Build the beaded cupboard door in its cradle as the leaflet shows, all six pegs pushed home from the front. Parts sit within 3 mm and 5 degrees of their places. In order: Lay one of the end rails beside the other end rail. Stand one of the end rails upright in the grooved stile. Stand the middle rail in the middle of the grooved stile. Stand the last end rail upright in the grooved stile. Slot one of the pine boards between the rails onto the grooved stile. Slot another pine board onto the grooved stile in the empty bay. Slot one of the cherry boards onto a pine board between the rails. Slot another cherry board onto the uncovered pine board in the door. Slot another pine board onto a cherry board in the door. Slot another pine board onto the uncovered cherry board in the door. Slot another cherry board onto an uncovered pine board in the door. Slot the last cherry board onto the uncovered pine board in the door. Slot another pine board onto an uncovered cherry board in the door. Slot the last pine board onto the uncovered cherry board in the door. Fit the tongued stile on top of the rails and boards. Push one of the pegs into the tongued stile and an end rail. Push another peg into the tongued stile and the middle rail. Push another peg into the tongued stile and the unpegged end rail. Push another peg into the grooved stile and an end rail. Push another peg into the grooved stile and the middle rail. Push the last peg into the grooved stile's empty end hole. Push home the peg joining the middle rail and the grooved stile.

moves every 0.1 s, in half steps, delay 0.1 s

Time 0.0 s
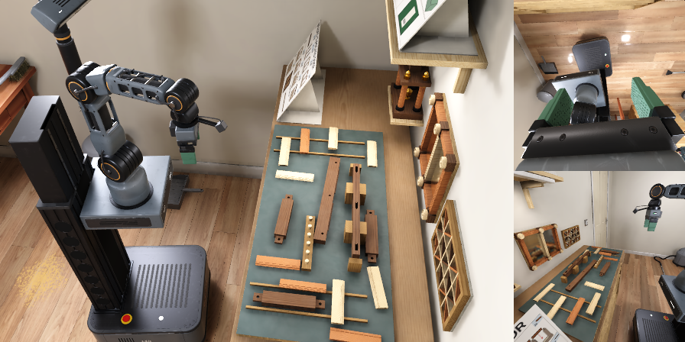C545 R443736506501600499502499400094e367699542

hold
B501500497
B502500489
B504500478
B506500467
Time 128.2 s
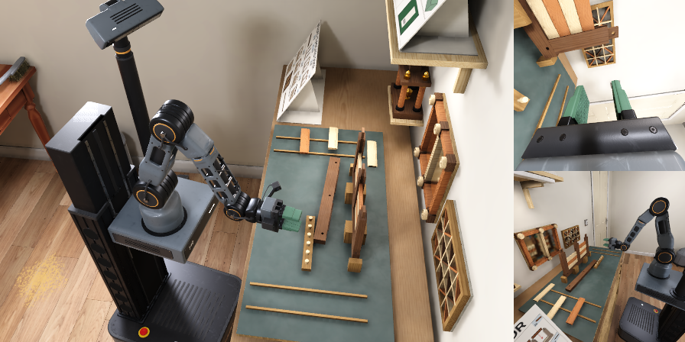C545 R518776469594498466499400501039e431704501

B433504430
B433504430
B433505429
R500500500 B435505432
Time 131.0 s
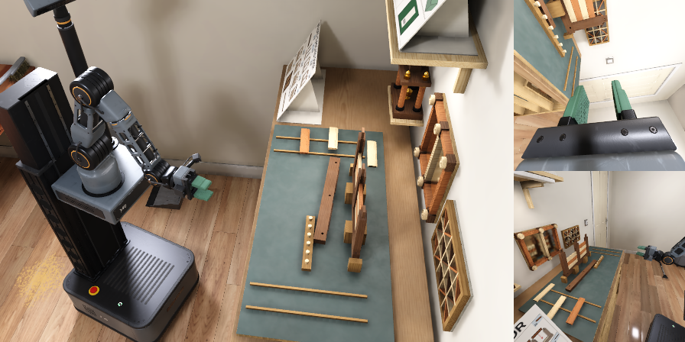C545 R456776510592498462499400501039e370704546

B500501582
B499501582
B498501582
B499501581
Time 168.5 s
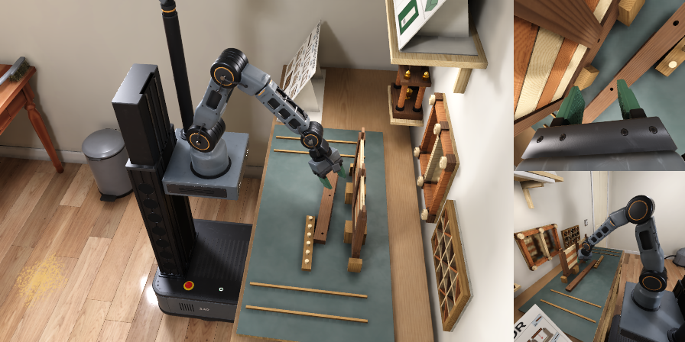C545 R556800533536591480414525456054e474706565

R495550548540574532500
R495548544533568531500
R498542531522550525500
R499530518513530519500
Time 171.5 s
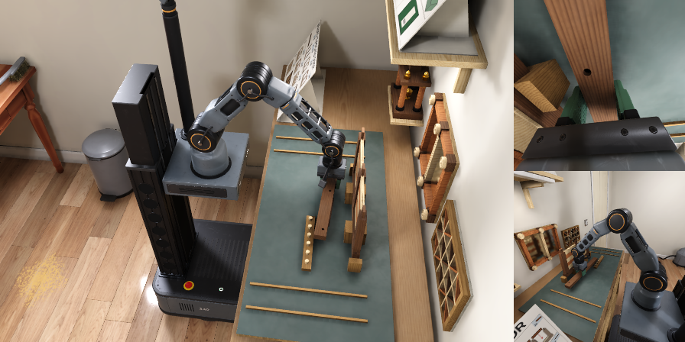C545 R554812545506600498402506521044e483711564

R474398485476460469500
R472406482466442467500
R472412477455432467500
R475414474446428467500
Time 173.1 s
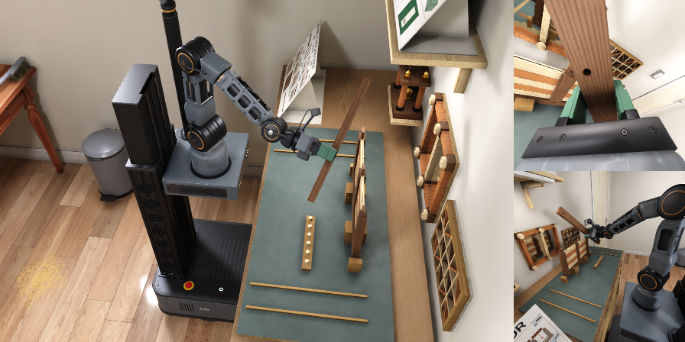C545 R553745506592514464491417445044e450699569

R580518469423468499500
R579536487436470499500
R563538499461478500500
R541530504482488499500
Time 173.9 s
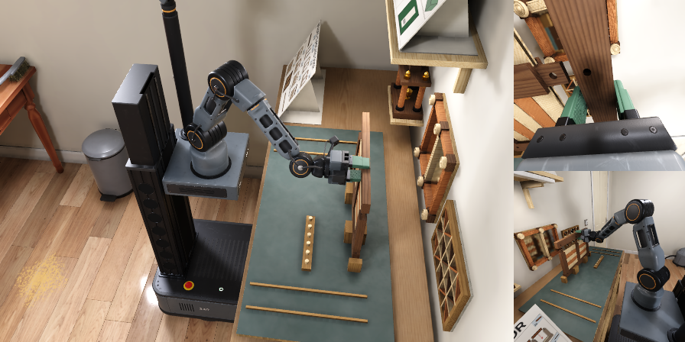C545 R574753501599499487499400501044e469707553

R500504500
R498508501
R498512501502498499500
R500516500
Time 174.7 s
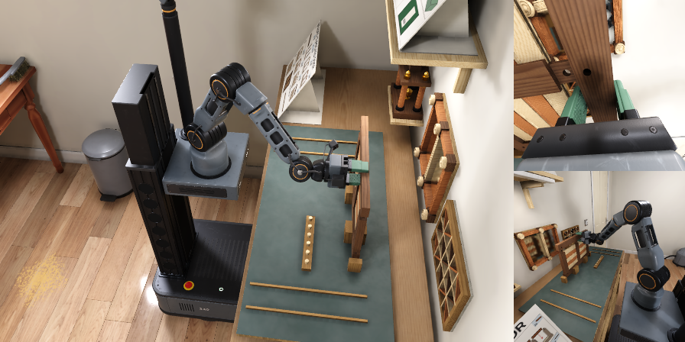C545 R573757501599499488499400501044e471708551

hold
hold
hold
R501498502500500500500
hold
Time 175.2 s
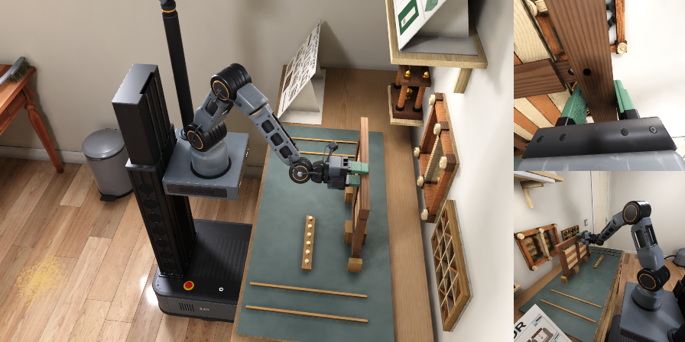C545 R573758501599499488499400501044e472708551

R500502500
R500504500500500500510
R500504500
hold
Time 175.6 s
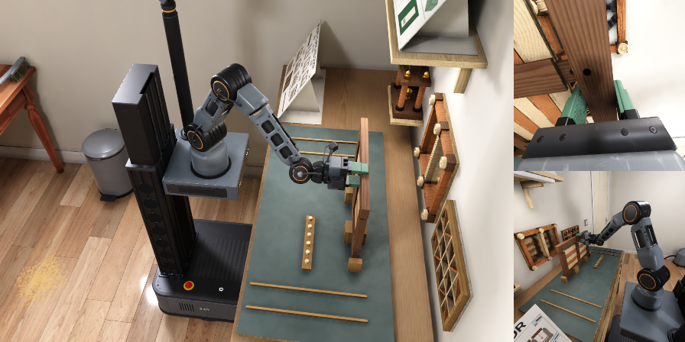C545 R573759501599499488500400501044e472708551

R496500500
R487500501
R471504504503502501493
R458508503504504505500
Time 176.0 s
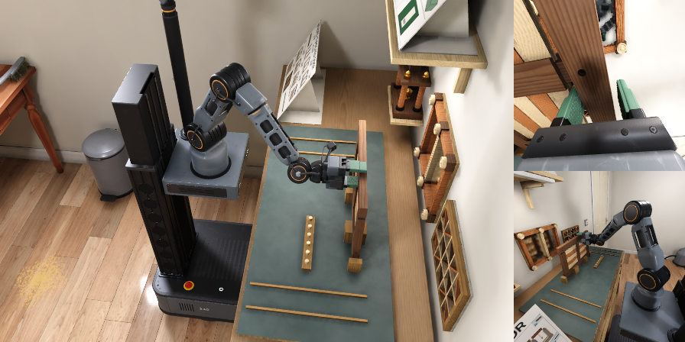C545 R570759501599499487499400501053e470707552

R445520504512512512500
R435532502523524518500
R444542503533534525500
R455558502542540532475
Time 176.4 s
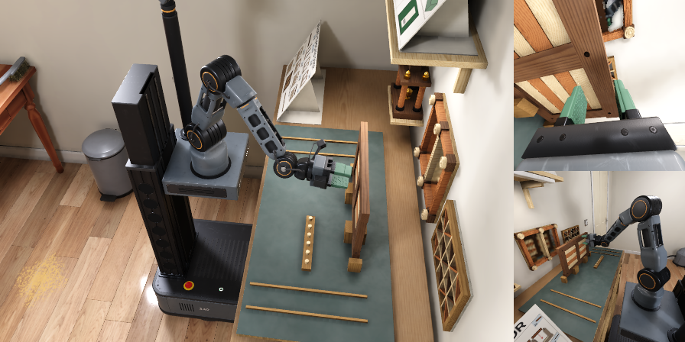C545 R558765502595515472510402484046e462703559

R459566501547542532500
R461566502549540531500
R465568504550540530500
R466568506550540530500
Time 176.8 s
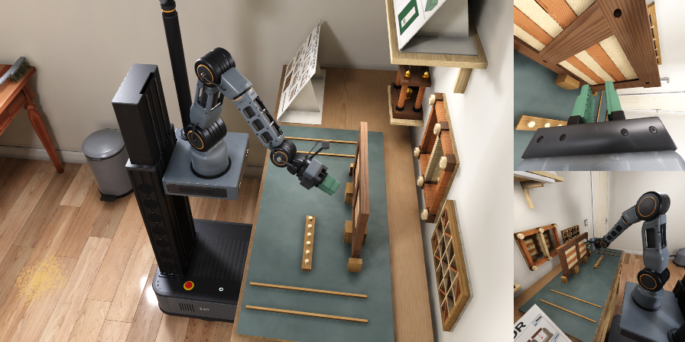C545 R550780502576549457520419445021e459702563

R469564505550538528500
R471560504549536527500
R473560508552536525500
R472566510557540525500
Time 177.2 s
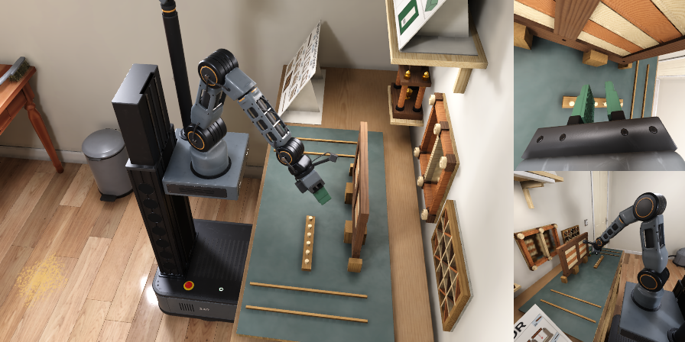C545 R543794504551578463513451414021e463703561

R474568511560540526500
R477566512560538526500
R483554512548530520500
R489540509532518514500
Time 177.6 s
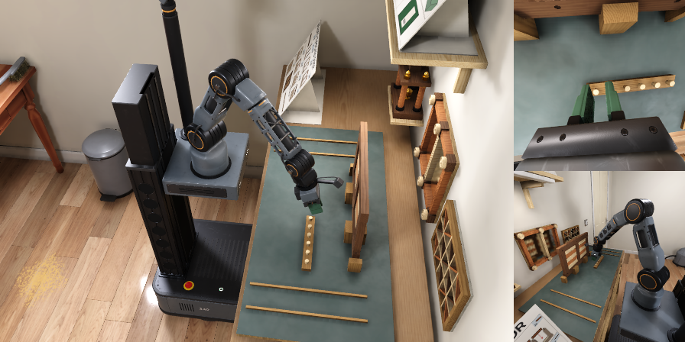C545 R538808506528595490491492401021e472708553

R493524505517510508500
hold
hold
R500500500
R500506500
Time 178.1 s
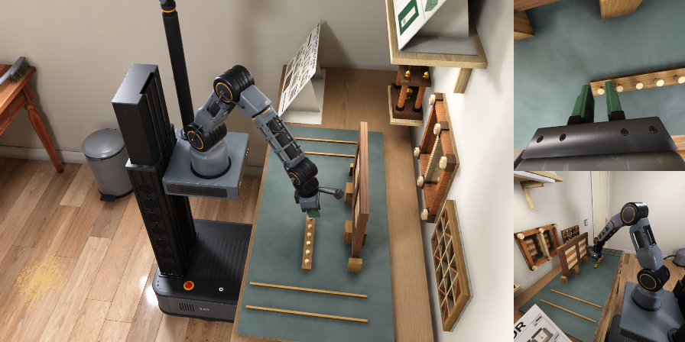C545 R538811507524597496487499401021e474710550

R500512500
R500518500
R498524501
R498524501
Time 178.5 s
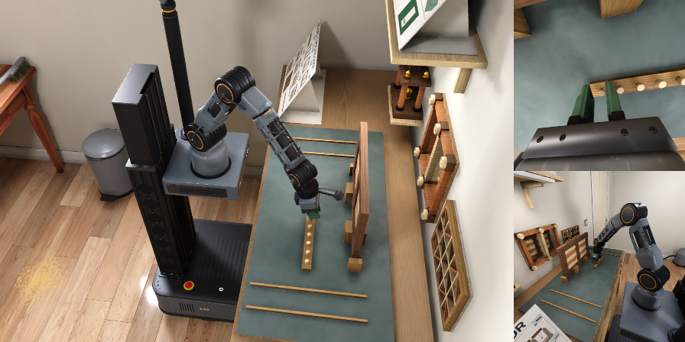C545 R538813507525597496487499401021e475710550

R500520500
R500514500
R500508500502500499485
hold
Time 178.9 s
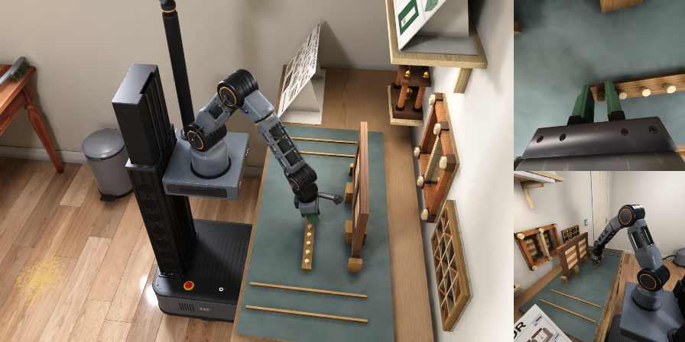C545 R537818507525597496487499401021e477712548

R500500500500500500500
hold
hold
hold
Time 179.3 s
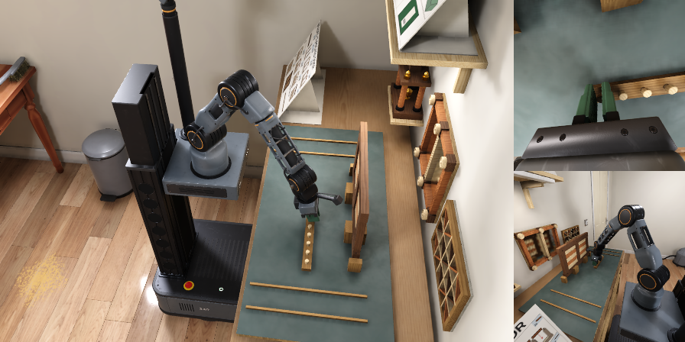C545 R537818507525597496487500401012e477712548

hold
R500494500
R500486500
R500472500
R501456502497496499500
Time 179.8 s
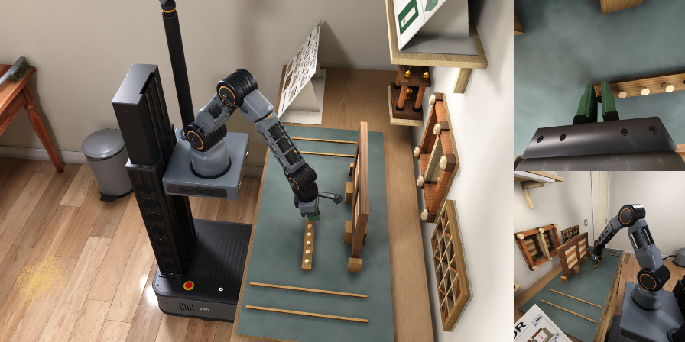C545 R537815507525597496487499401011e475711549

R503440507488486497500
R507432516477470493500
R514432531464450487500
R516438541452436484500
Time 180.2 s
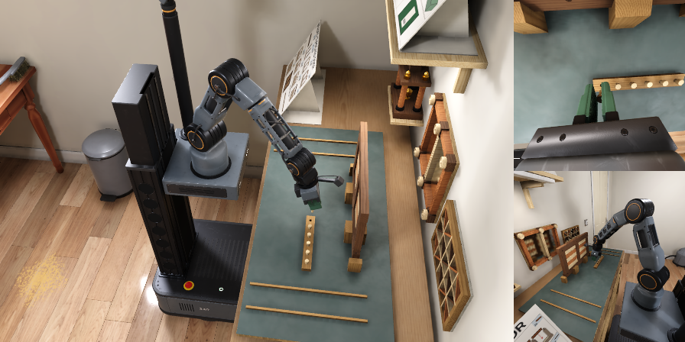C545 R539802510530595488504487401011e470706555

R519446548445428485500
R523450553443426486500
R524454555442426486500
R523456558440426487500
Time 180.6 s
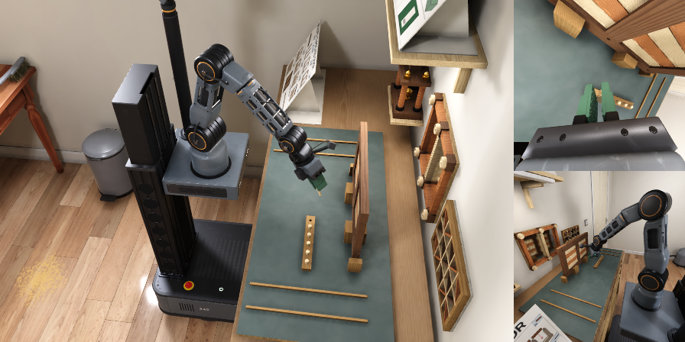C545 R544789522555579472553442438011e456700568

R527456560437430486500
R528456564436432484500
R530458568434432483500
R531458571431434482500
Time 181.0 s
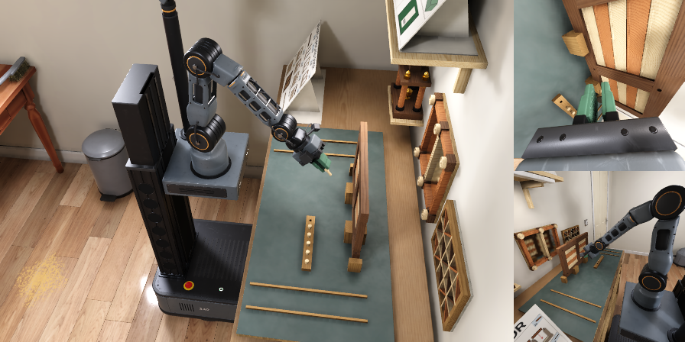C545 R550779536578557473560421506011e448699573

R535458570430438480500
R538458571431440478500
R545462568433444477500
R550468559439452476500
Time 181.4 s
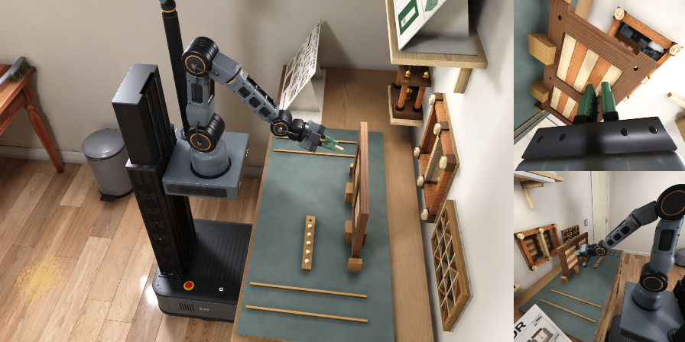C545 R557771550593535486536431563011e447699574

R545478543456466480500
R534488527473480488500
R518496512487492495500
R507498501497498497500
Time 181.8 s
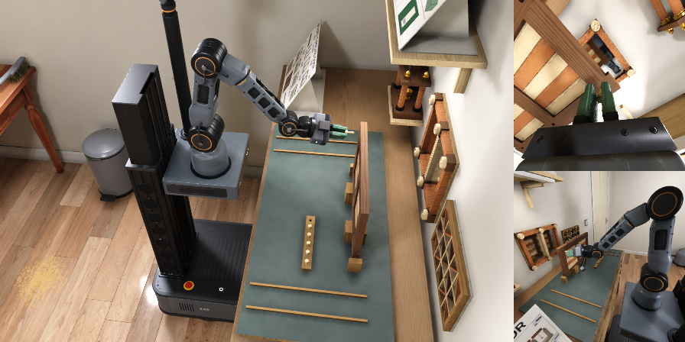C545 R566767559598521499511451586011e455700573

hold
hold
R504502498
R507500497
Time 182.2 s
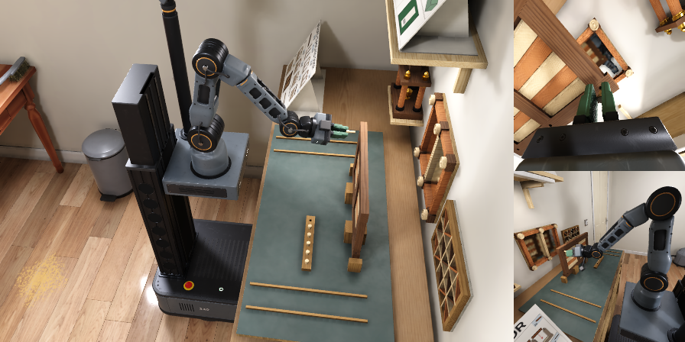C545 R566767559598520499511450586011e455700572

R514500496
R516500497
R519498498
R519500498
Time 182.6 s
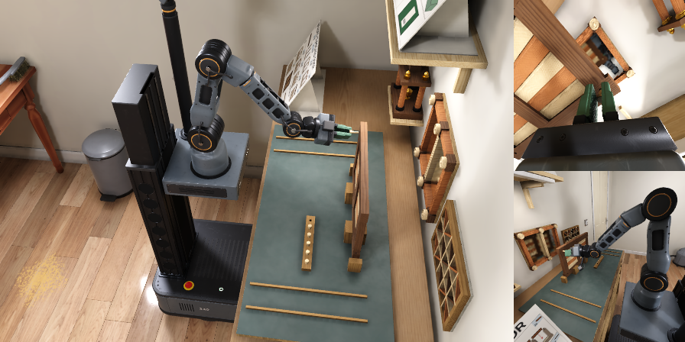C545 R570766558598520499511450586011e458700572

R516500497
R516500497500498500500
R513500499
R508500499
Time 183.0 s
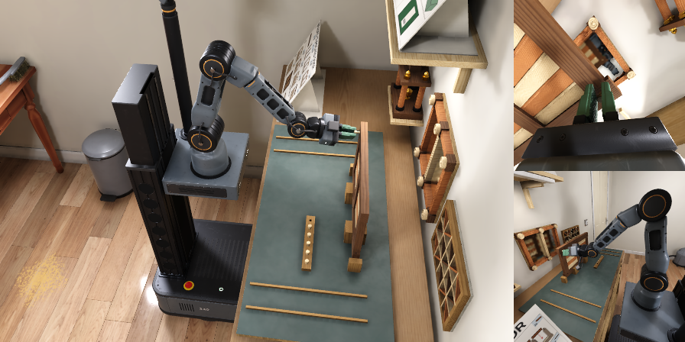C545 R573767558598520500510450586011e461701571

R504500498
hold
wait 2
R504500500
R506500499
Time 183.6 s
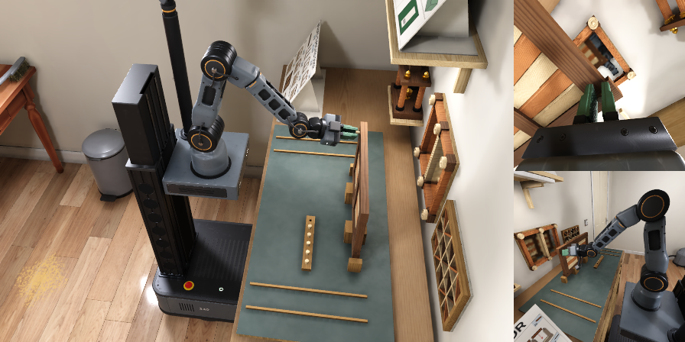C545 R574767557598520500510450586011e462701571

R508500499500502500500
R508500499500502500510
R504500500500500500508
hold
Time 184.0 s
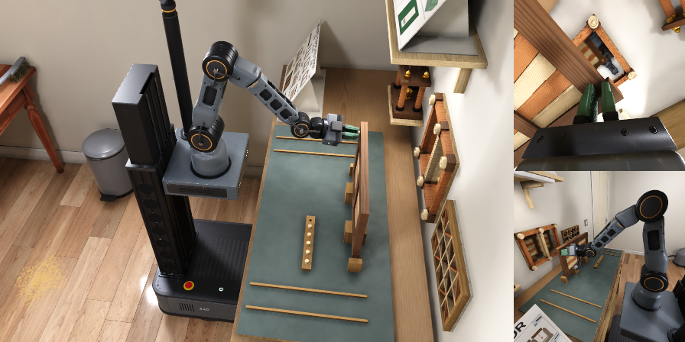C545 R575767557598520499511450586011e463702571

hold
hold
R496500500
R487500499
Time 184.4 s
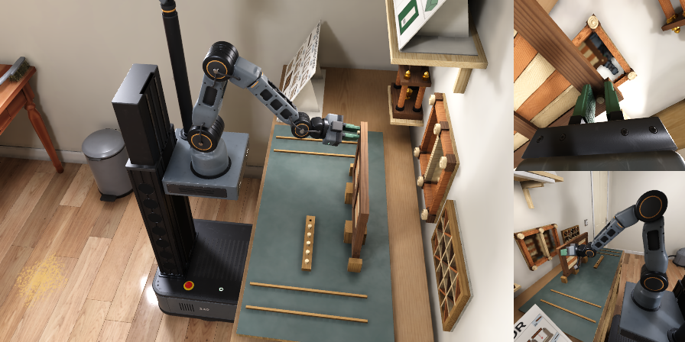C545 R575767557598520500511451586019e463702571

R469500498500502500500
R454502494502506504500
R441510476502512514500
R436520454502520525500
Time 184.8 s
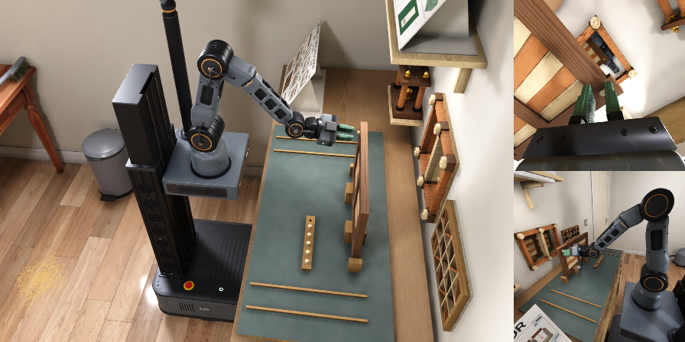C545 R567767556597523497515450585019e454700572

R438532433506528534500
R443544420510534544503
R451552414514536546500
R456554414516536547500
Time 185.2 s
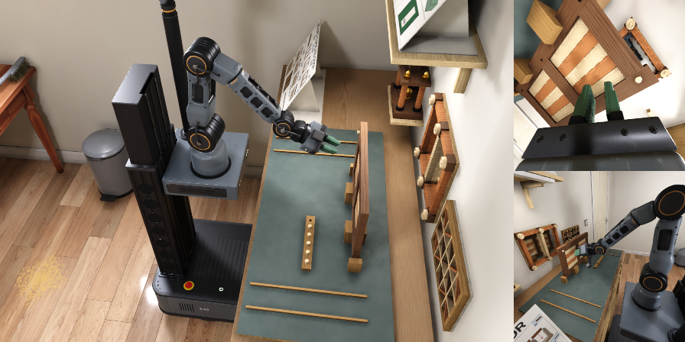C545 R554775541584549479546454576019e448699573

R459554416519536548500
R460552415521534548500
R461554417525534546500
R461558421529534546500
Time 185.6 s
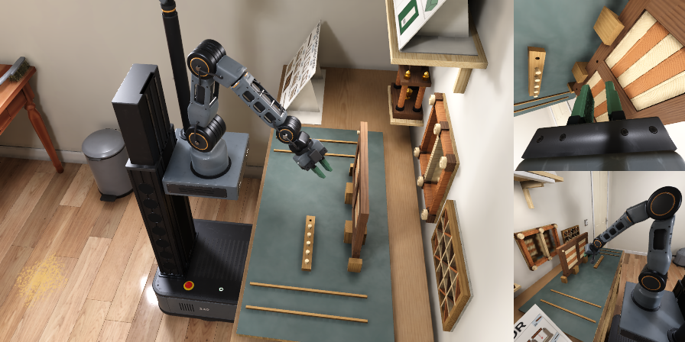C545 R545787523555578470577466553022e457700568

R463562425533534545500
R466564428535532544500
R470566437536528541500
R473566448533524536500
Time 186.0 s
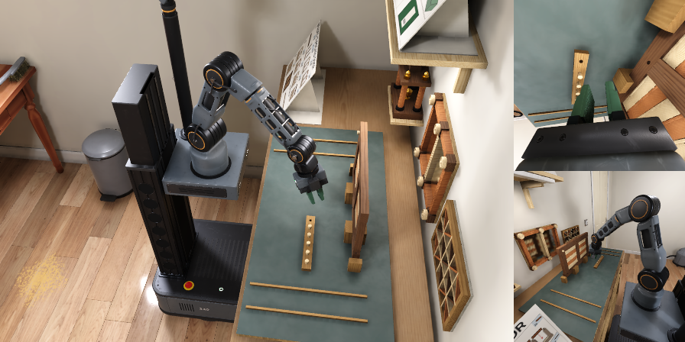C545 R537801507519597484596486526022e472707554

R480556465525516526500
R489540481515510515500
R495520493507504506500
R497506499501500502500
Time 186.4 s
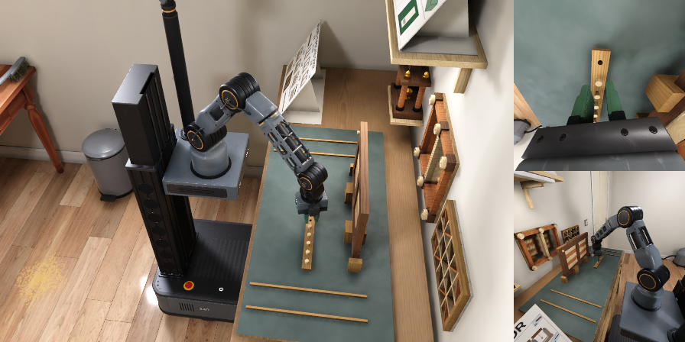C545 R533812500501600500599499513022e479714545

R500500500
hold
hold
hold
R500506500
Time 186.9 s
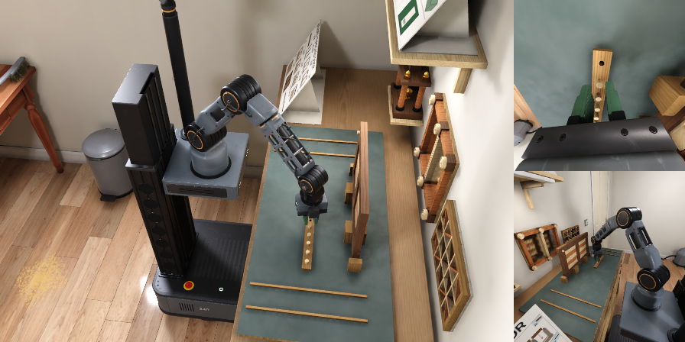C545 R533812500501600499599500514022e479714545

R500512500
R502518499
R502524499
R500524500
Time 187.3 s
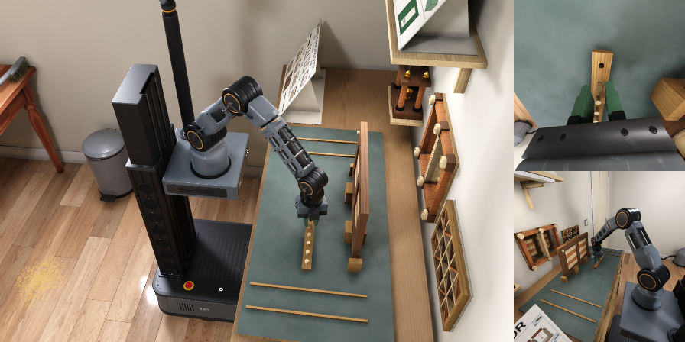C545 R533816500501600499599499514022e480716544

R500520500
R500514500500502500500
R500508500500502500485
hold
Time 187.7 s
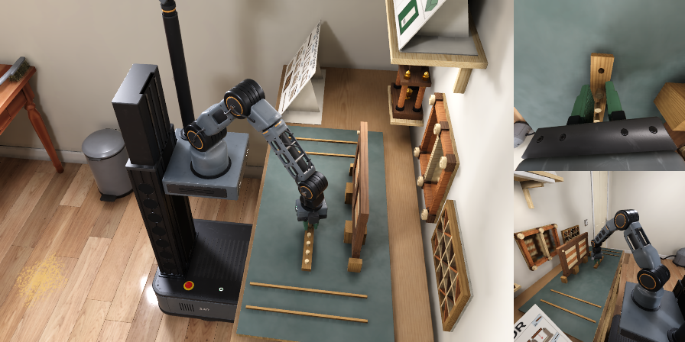C545 R533819500501600499599499513022e482717543

hold
hold
hold
hold
